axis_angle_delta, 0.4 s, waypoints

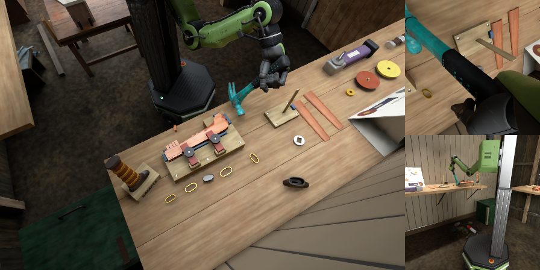R 624 -488 1067, 21 -90 -38, 56 43 -71, 0, tips 36 65 102, 20 37 69, 5 36 69, -10 34 66. Base. Camera 603 -944 1623, -18 39 -90, 92 40 -1

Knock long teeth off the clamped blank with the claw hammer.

position: 3.6 1.1 -2.7; rotation: -0.08 0.62 0.78 12.3; thumb: -0.2 0.5 -0.3; index: 0.0 0.8 -1.4; middle: 0.1 0.8 -1.6; ring: 0.0 0.6 -2.0
base: 0.0 0.0 0.0
